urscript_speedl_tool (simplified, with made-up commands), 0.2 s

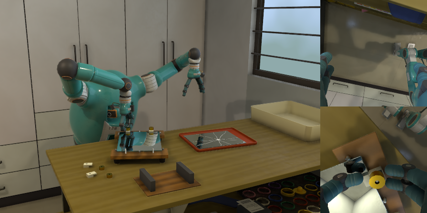R -174 578 1723, 1 100 0, 27 0 96, 30, tips 0 -24 130, 12 23 131, -12 23 131. L 203 469 2120, 0 100 1, -79 0 -61, 126, tips 0 75 145, 12 -74 147, -12 -74 147. Base. Camera 640, 0 26 97, 100 0 0

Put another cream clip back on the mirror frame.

right: speedl(in_tool([-0.002, -0.022, -0.110, 0.00, 0.00, 0.00]), a=5)
right: rq_move(194)
right: set_thumb([0.000, -0.005, 0.000])
right: set_index([0.000, 0.000, 0.000])
right: set_middle([0.000, 0.000, 0.000])
left: speedl(in_tool([0.000, 0.000, 0.000, 0.00, 0.00, 0.00]), a=5)
left: rq_move(0)
left: set_thumb([0.000, 0.000, 0.000])
left: set_index([0.000, 0.000, 0.000])
left: set_middle([0.000, 0.000, 0.000])
set_base([0.000, 0.000, 0.00])
